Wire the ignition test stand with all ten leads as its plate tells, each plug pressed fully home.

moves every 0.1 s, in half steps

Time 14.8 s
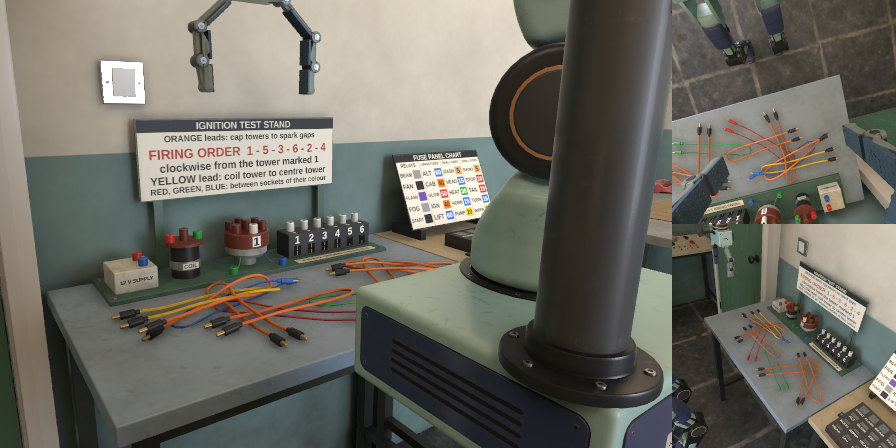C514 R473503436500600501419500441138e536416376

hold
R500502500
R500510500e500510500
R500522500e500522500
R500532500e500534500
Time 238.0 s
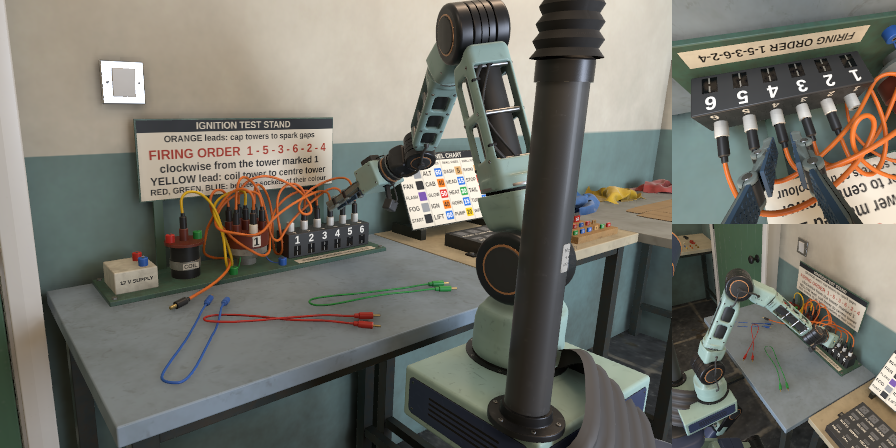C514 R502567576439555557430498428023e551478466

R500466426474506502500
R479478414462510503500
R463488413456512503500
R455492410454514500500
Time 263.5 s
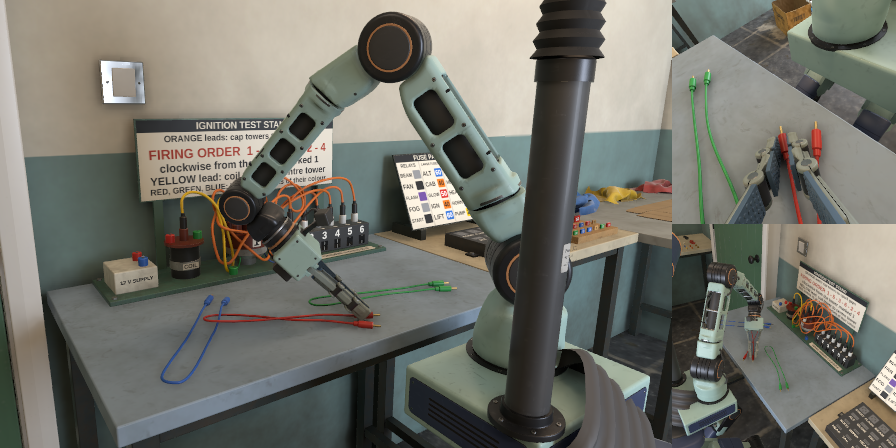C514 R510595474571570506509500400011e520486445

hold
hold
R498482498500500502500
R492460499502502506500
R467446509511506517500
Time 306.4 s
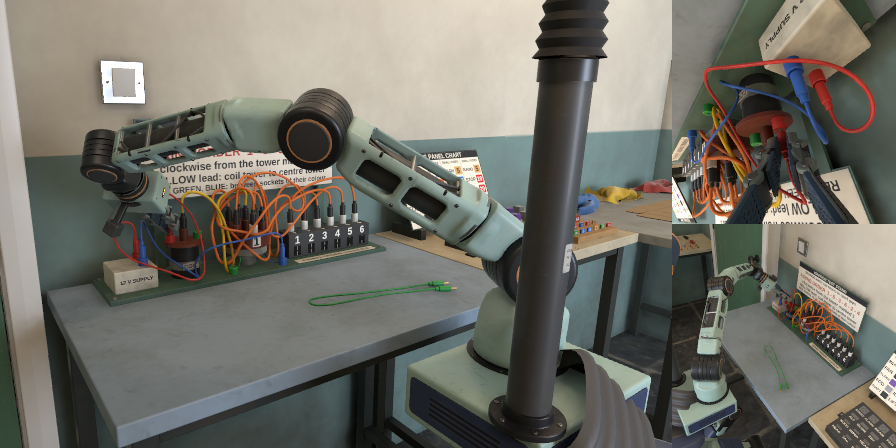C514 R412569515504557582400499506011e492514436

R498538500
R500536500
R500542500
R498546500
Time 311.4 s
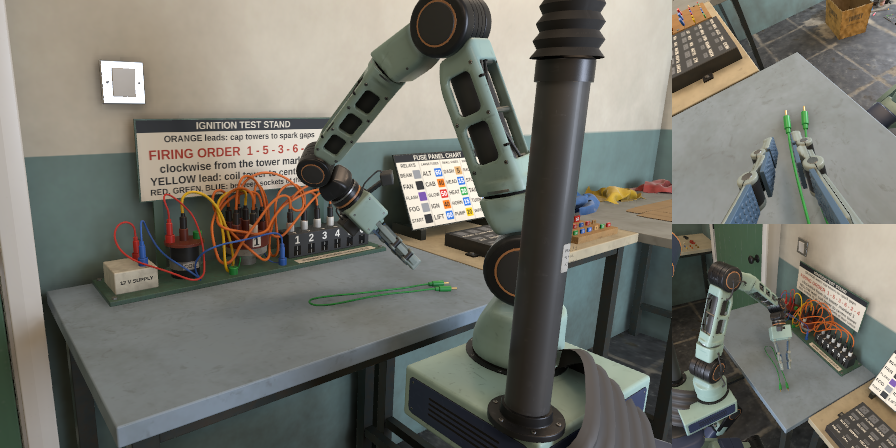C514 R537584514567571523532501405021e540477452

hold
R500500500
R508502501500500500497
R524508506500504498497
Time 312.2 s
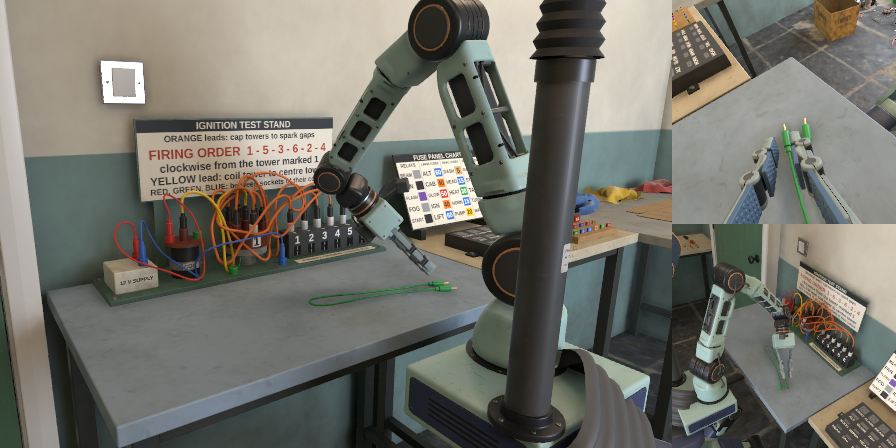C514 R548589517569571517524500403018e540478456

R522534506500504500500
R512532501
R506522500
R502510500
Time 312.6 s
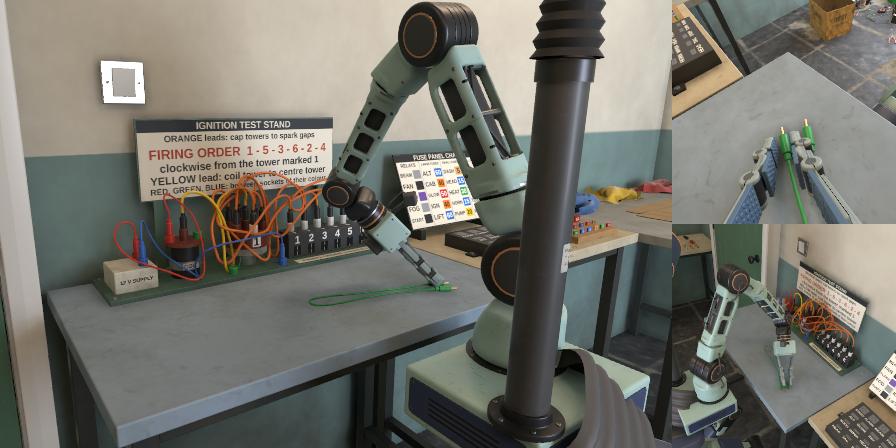C514 R551595518569570516522500403018e537480459

hold
R500502500500498500482
hold
R500502500500500500500
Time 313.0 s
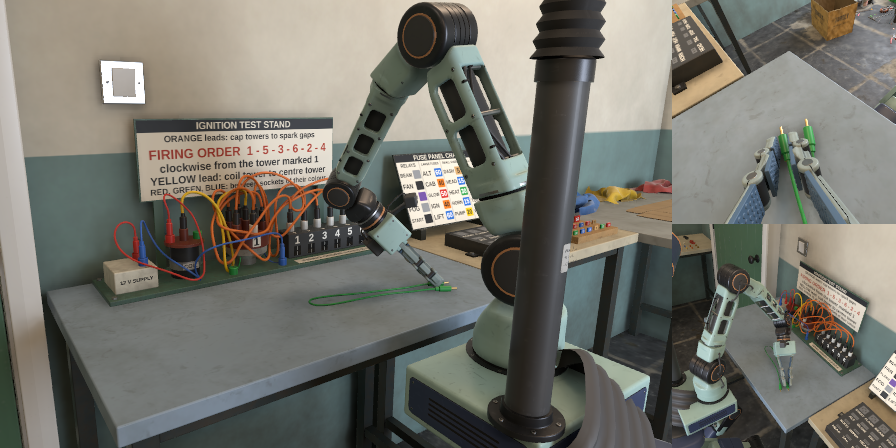C514 R551595518569570517523500403012e537480459

hold
hold
hold
hold
hold
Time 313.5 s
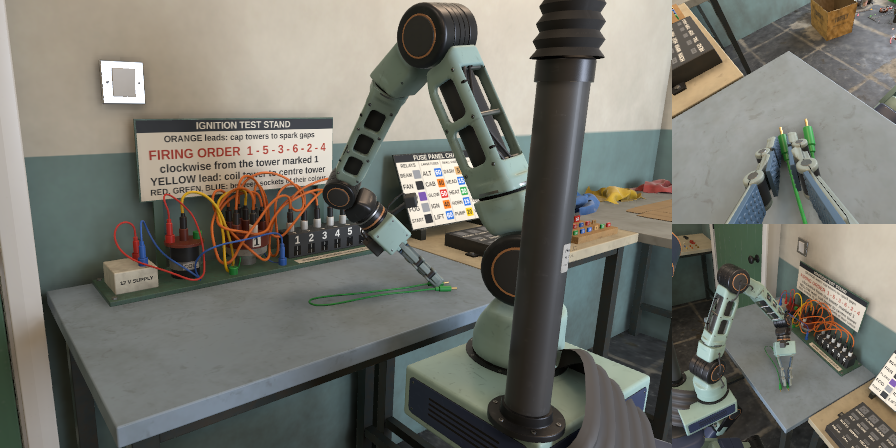C514 R551595518569570516523500403011e537480459

R496478500500500502500
R490454499502500506500
R462440501503504518500
R429436504505506533500
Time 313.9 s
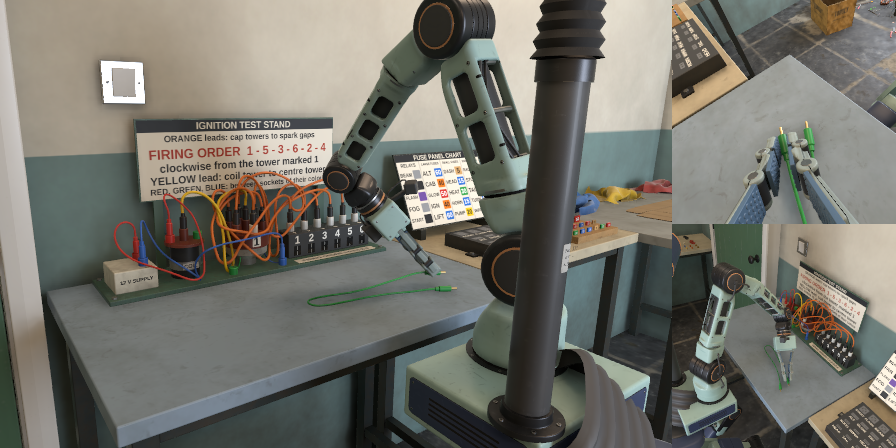C514 R547587518564575517522503403011e543476455

R405438507507508545500
R391440505506508553500
R383446507506510555500
R379448507506510557500
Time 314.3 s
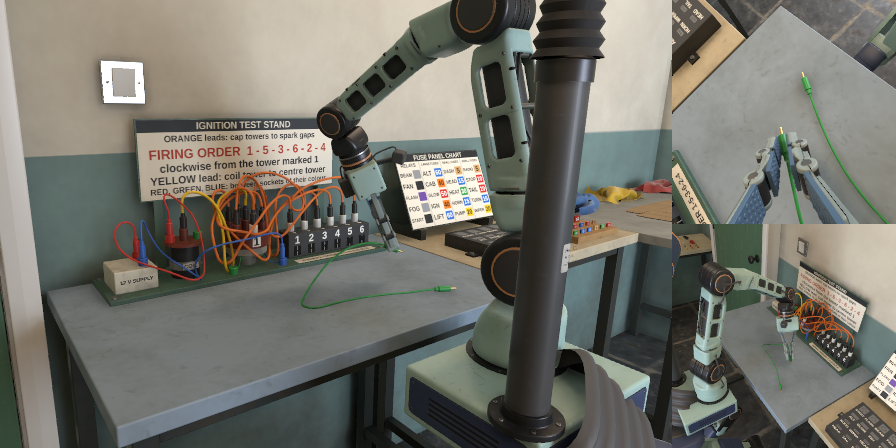C514 R525574519535592518513514402011e554473448

R375454506504510554500
R377458508502510552500
R373464508500510552500
R371464508500510552500
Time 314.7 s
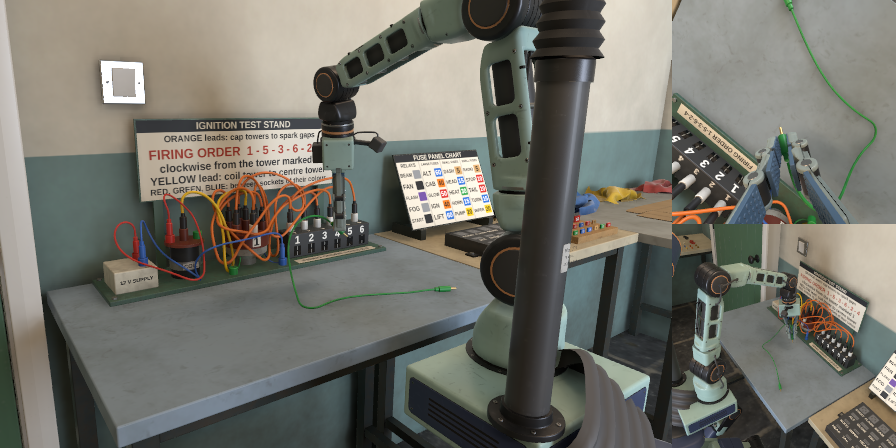C514 R498564521499598518499518402011e557472446

R371466508498510552500
R373466508498508552500
R371466508498508552500
R371466508496510552500
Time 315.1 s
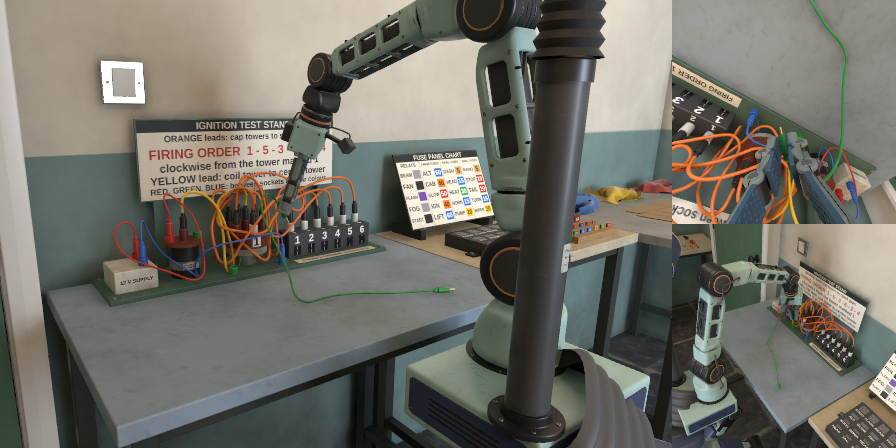C514 R470556522464592518486513402011e555472448

R371468508494510552500
R377474508494508548500
R389496511495506538500
R401518512496504528500
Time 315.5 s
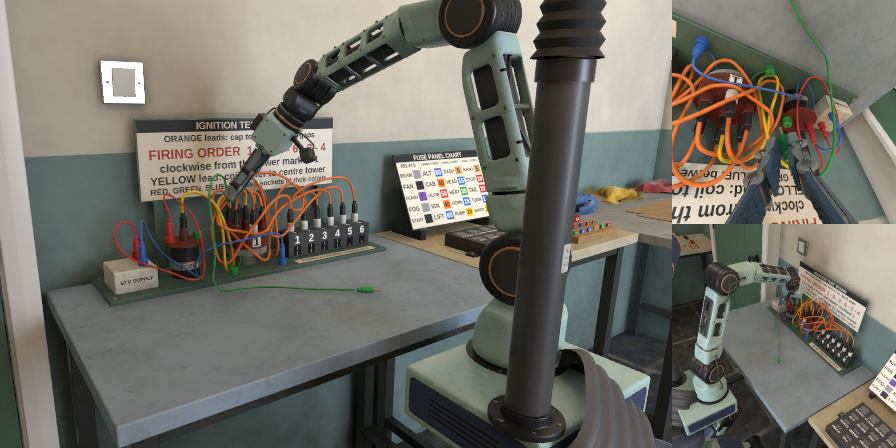C514 R444551524437576517478503403011e549475453

R423540514499502518500e451520530
R441548513
R459546511
R473536508
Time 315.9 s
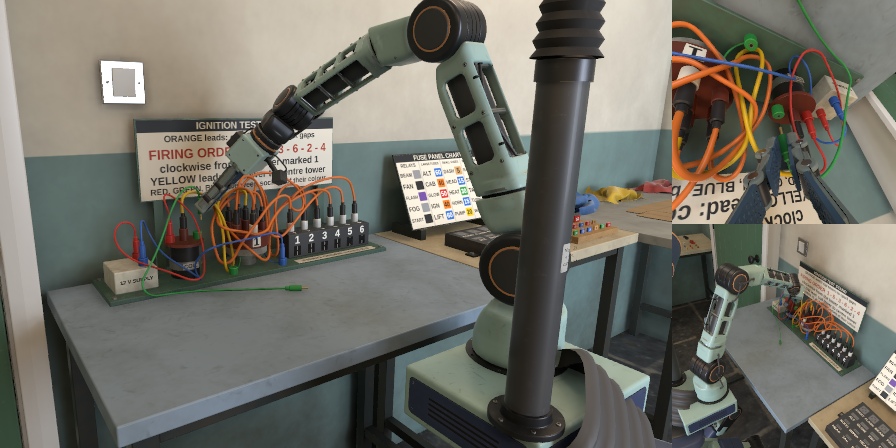C514 R430559526432571517477501403011e539479459

R486520503
hold
hold
hold
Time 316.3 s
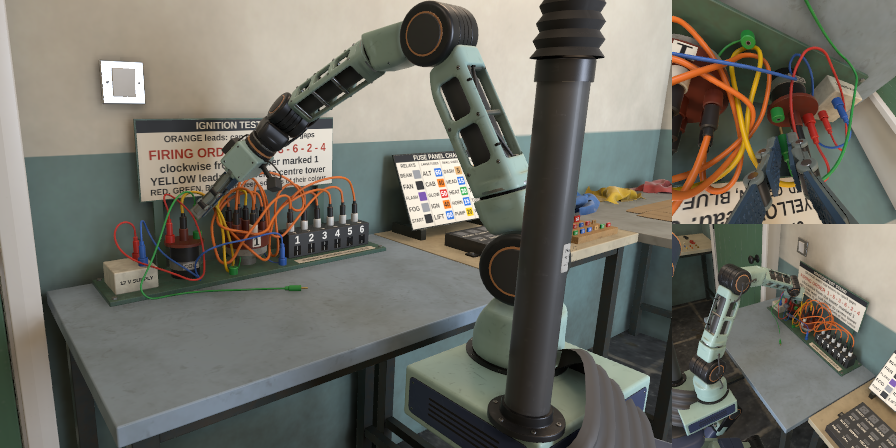C514 R428562527432571517477501403011e538480460

hold
R500506502498500500500
R500510502
R500512502
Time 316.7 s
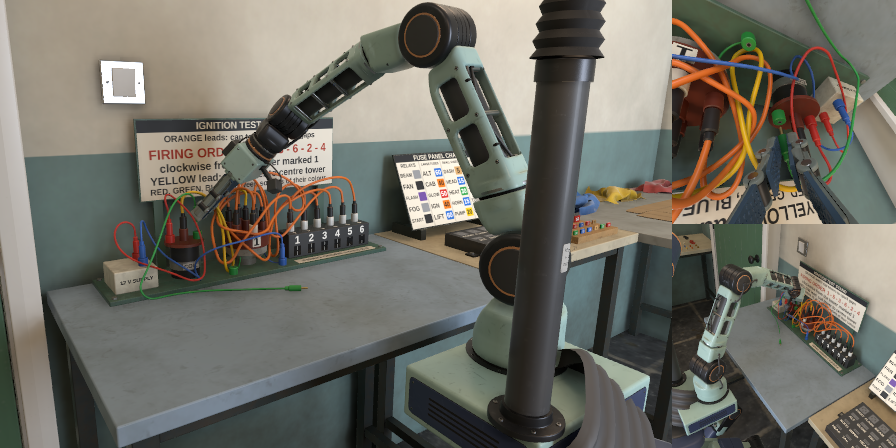C514 R428563527432571516477500403011e537480461

R500510500
R500512500
R500512498498500500500
R502510498
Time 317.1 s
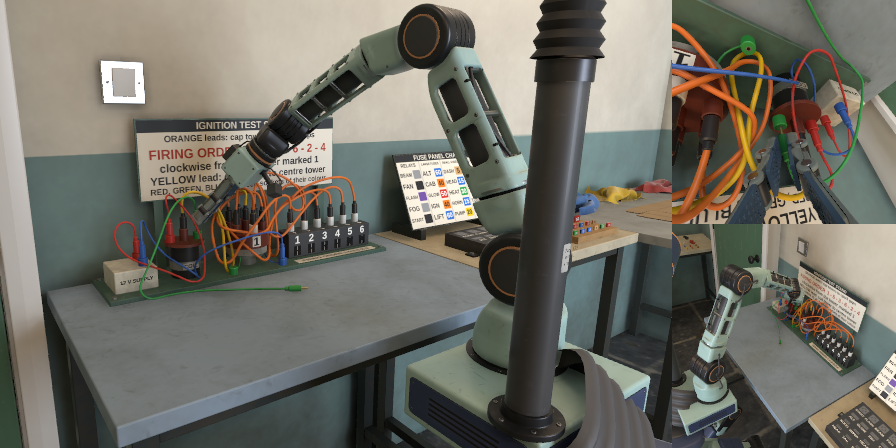C514 R429565527432571516476499403011e537481462

R504508498
R500506496500500498500
R496504496
R494504498
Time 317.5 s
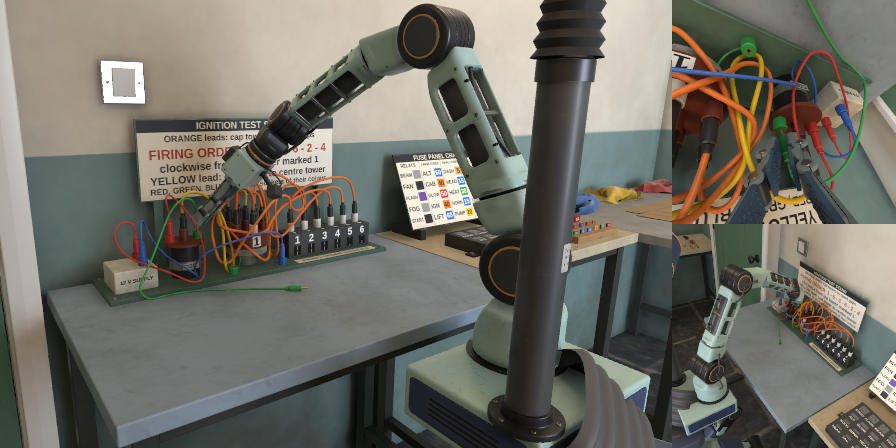C514 R429566527432572517476500403011e537481462

R494506504
R498506506
R502506506
R504508502
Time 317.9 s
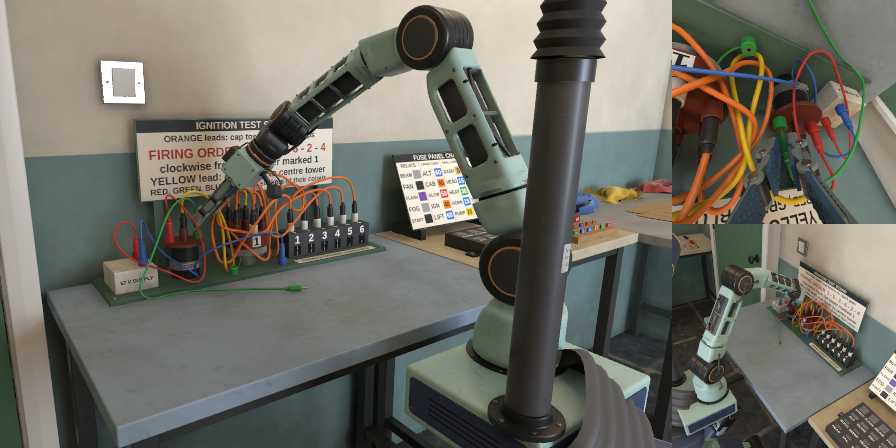C514 R428566527432571515477499403011e536481463

R502510498
R502510498
R502506498498500496500
R502506498498500496500
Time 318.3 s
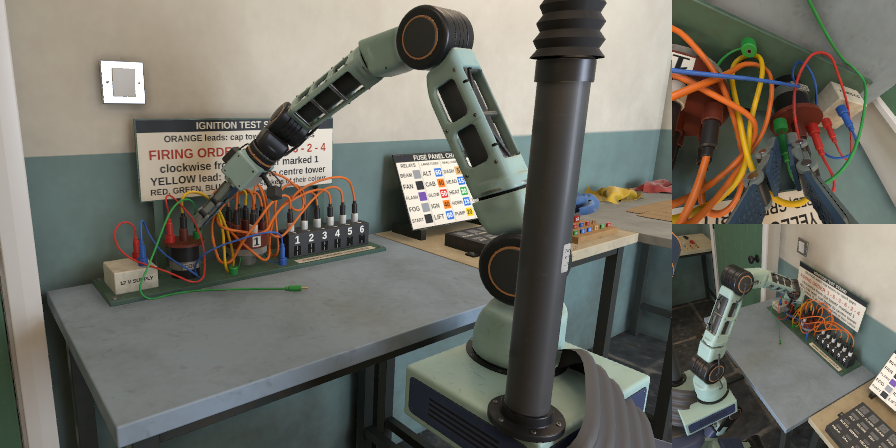C514 R428567527432572516476499403011e536481462

hold
R502508498
R500512500
R500516500498500496500
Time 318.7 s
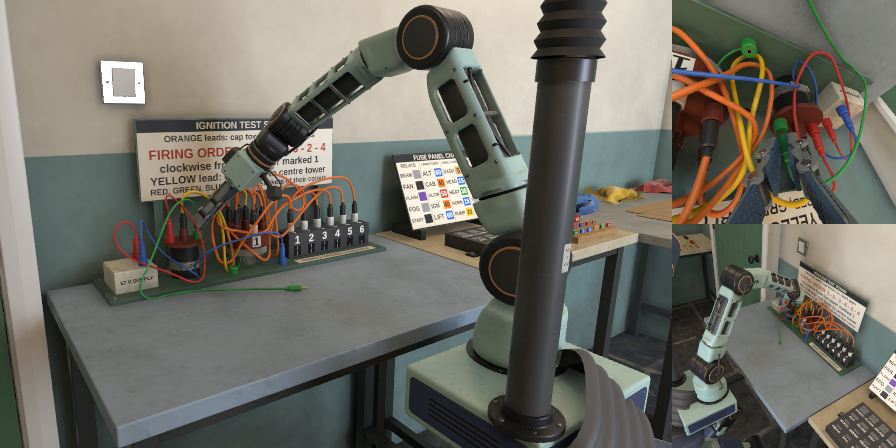C514 R428567527432571516476500403011e536481462

R500520500
R500524500498500494500
R500528500
R498530500
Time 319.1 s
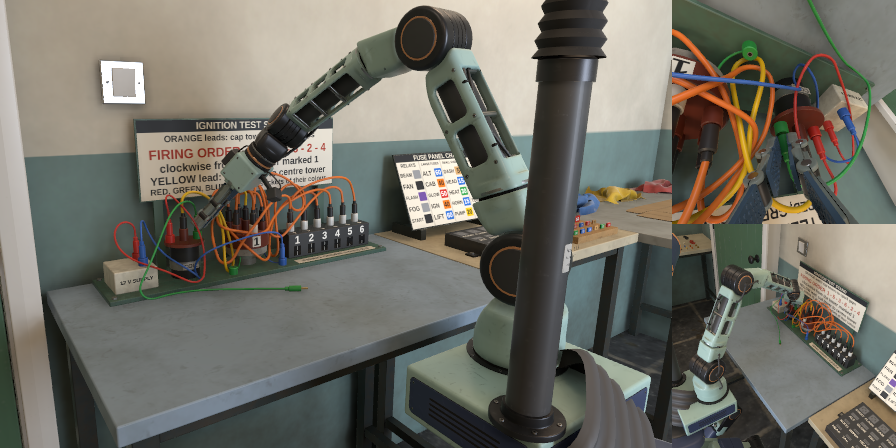C514 R429568527433572516476500403011e536481462

R498530500
R498532500
R498536500
R498542500
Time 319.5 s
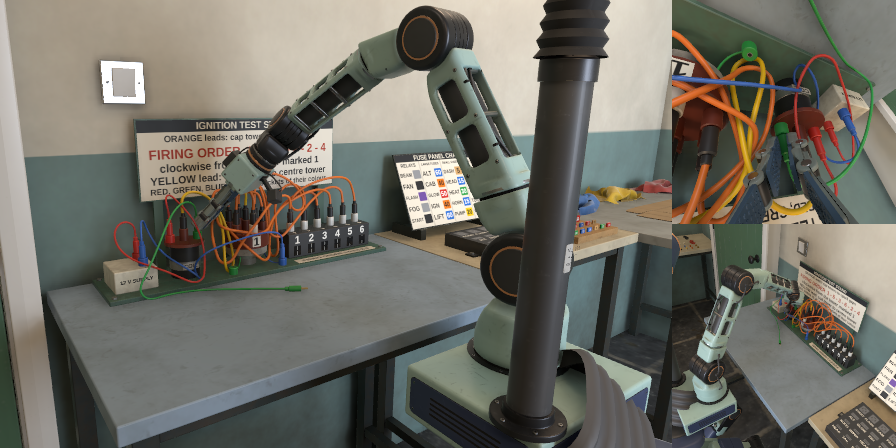C514 R429568527432571517476500403011e536481463

R498546500
R496506504500500500500
hold
hold
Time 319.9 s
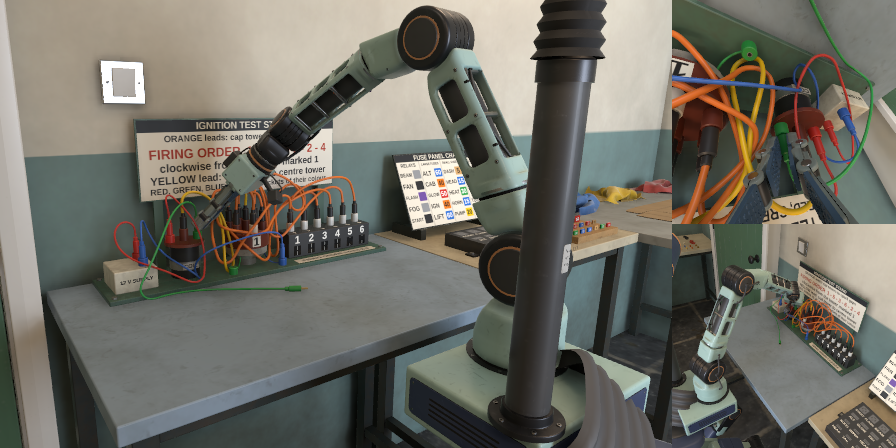C514 R429568527432571517476500403011e537481463

hold
hold
hold
R496500504
R496496504
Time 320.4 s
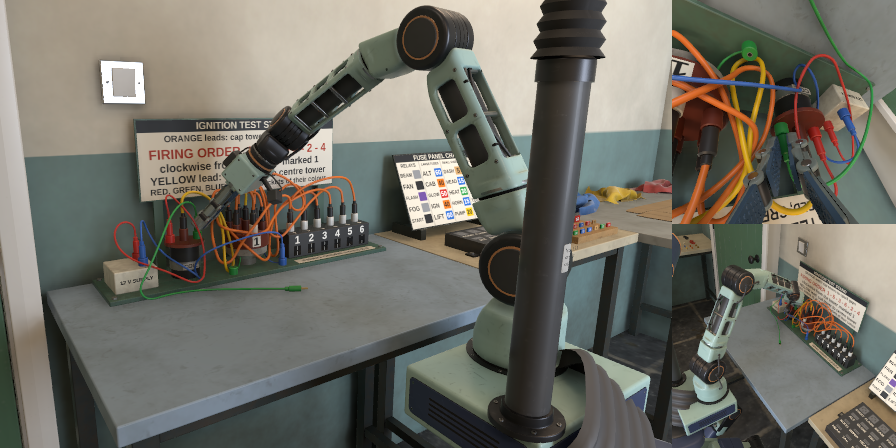C514 R429568527432571517476500403011e537481463

hold
hold
R500500500500500500500
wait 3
R500500500500500500510
R500500500500500500507
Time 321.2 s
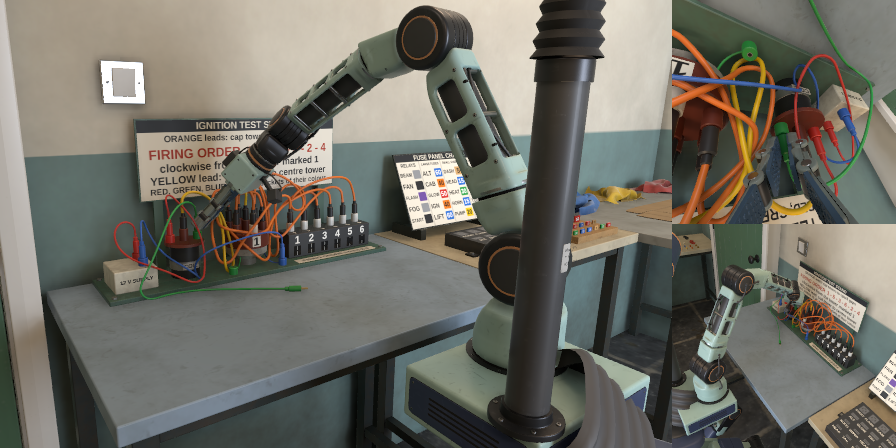C514 R429568527432571516476500403011e536481463

hold
hold
hold
R510486499
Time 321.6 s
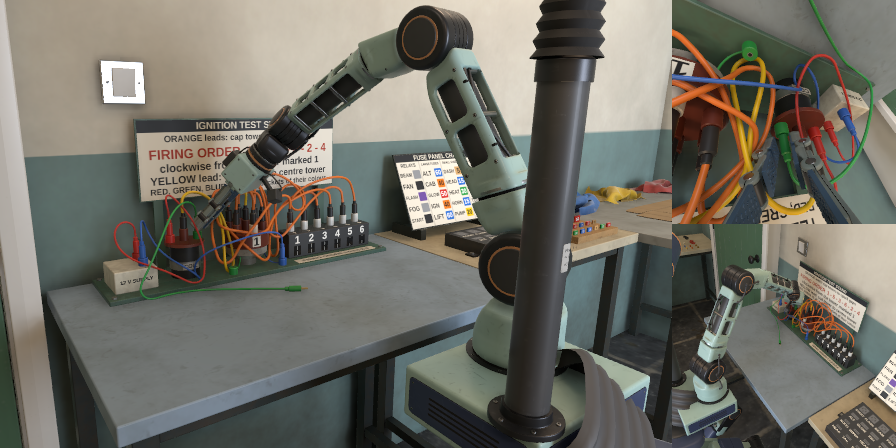C514 R429568527432572516476500403018e536481463

R523466494500500498503
R539460483501498484500
R554468472501494464500
R559488467502492444500
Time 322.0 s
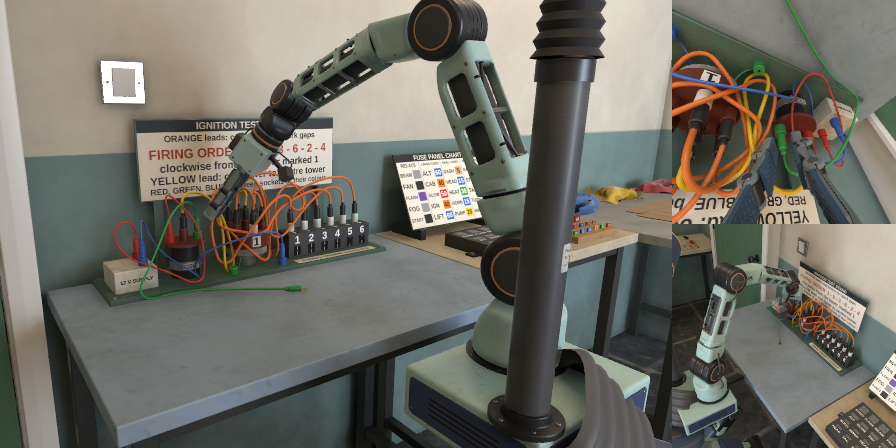C514 R438561523445582515480504402021e540478456

R559508467502490428500
R555524466500488422500
R555532466498488420500
R555542462496486421500
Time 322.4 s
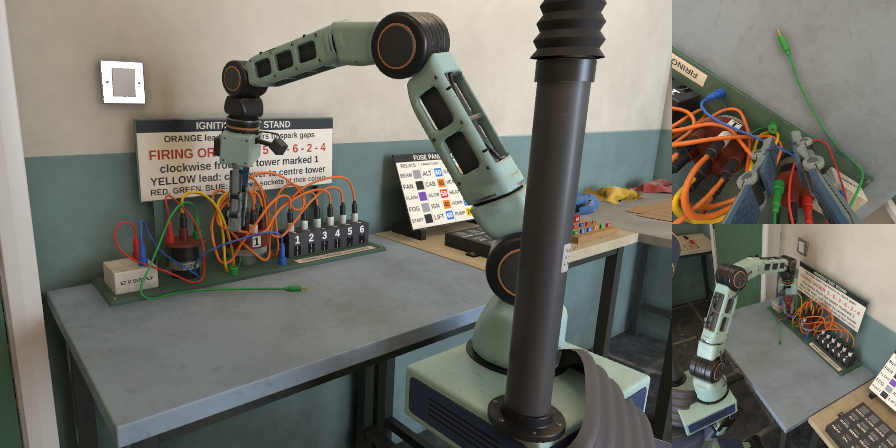C514 R450566515495599512494511401021e526484455

R553552462494486421500
R549556464492486425500
R543556465489488431500
R534544473490492447500
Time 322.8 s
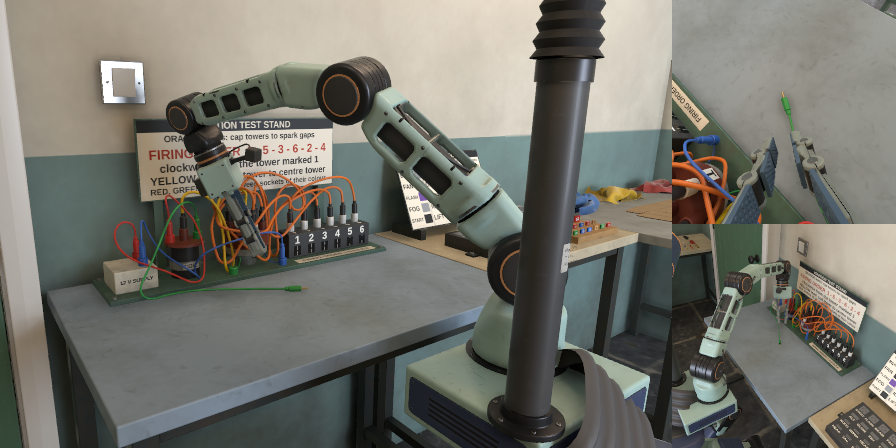C514 R460577507545589508508505400021e506500458

R525532482491494461500
R515516489496496480500
R504508496
hold
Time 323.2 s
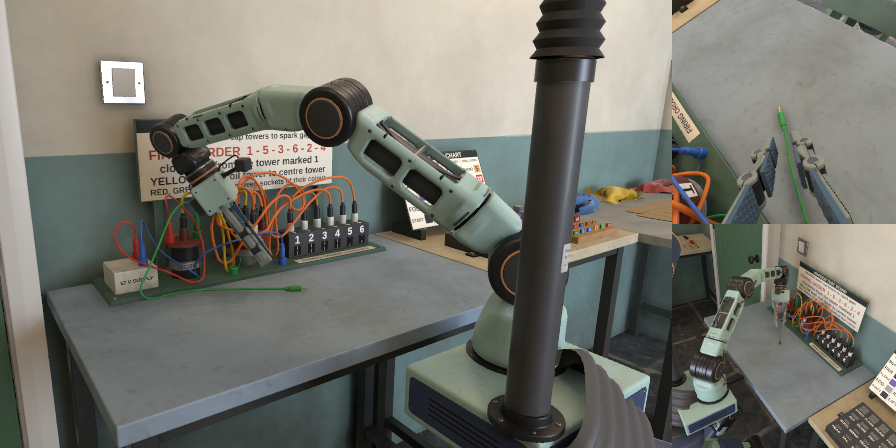C514 R462580505555583507511501401021e500508459

hold
R518512501498500500497e507488491
R538524505498500502500
R552534508
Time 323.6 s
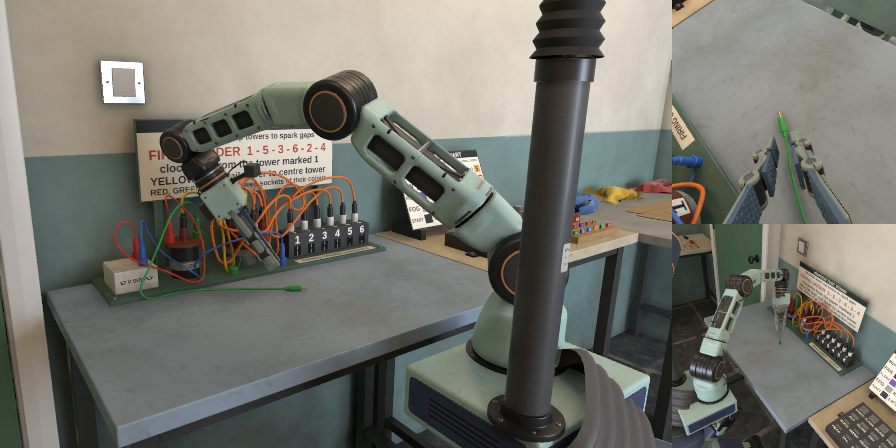C514 R468584506555583506510500401018e501506458

R554538508500500504500
R540542505
R526540502
R512536501
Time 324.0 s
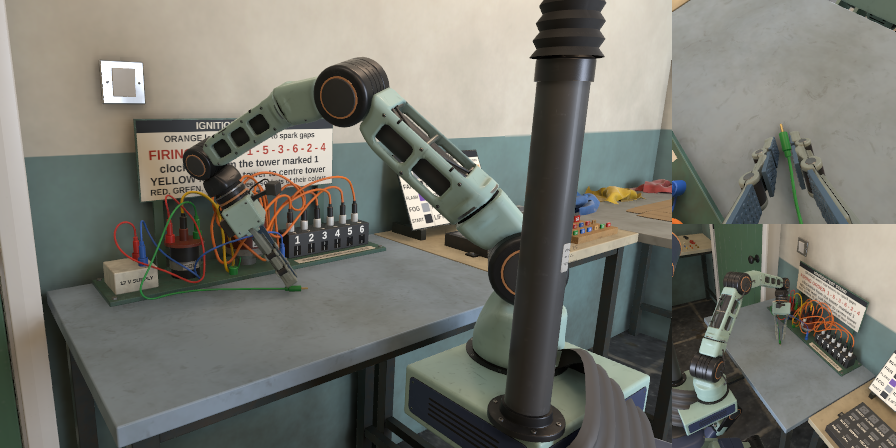C514 R475593507554584506511500401018e505501457

R506528500
R504518500
hold
hold
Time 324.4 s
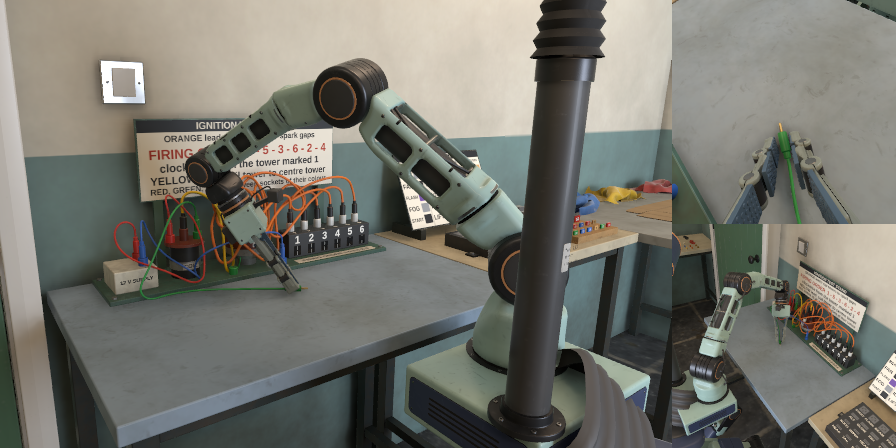C514 R476595507554584506511500401018e505501457

R500504500498500500491
R500504500498500500491
R500504498498500500485
hold
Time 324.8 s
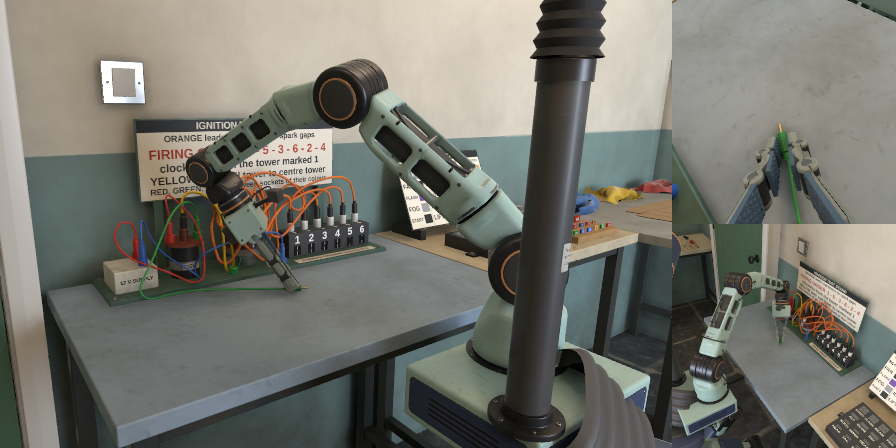C514 R476595507554584506511500401011e505501457

R500502498
hold
hold
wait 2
Re505498510
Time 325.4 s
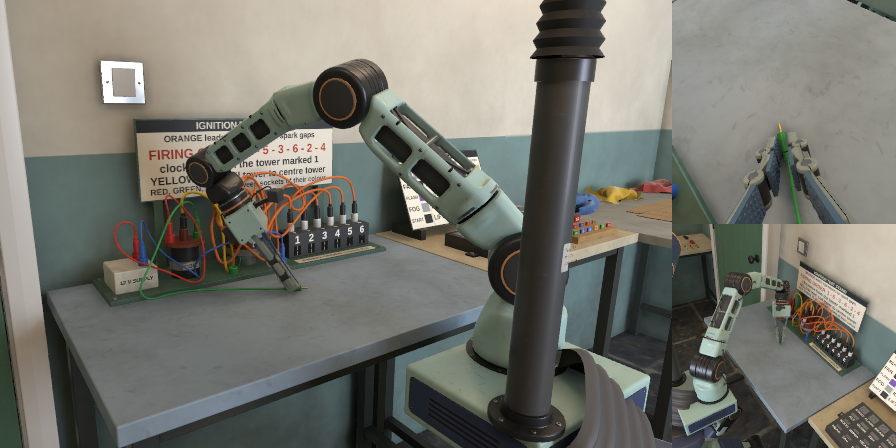C514 R476595507554584505511500401011e505501457

Re511498519
R500500498e512496521
R500482498500502500500e513490509
R498460498506504504500e520478498
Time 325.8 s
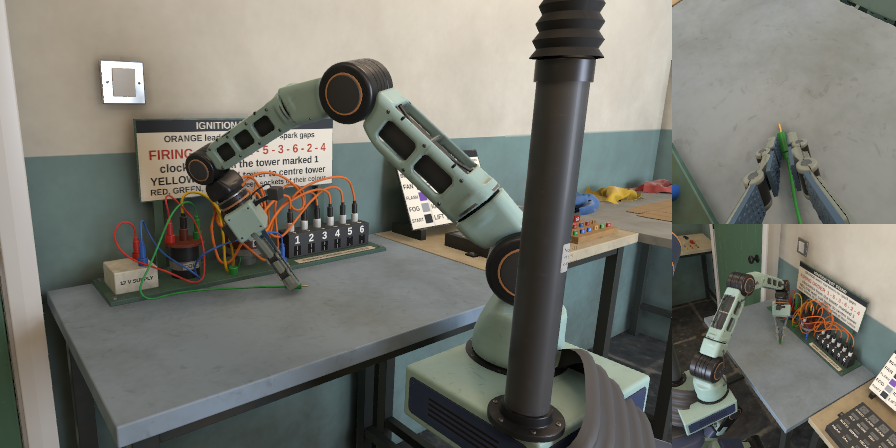C514 R476593507553584505510500400011e507500460

R492448497521510516500e540454479
R487446493534520529500
R481452490543528538500
R479462492545530544500
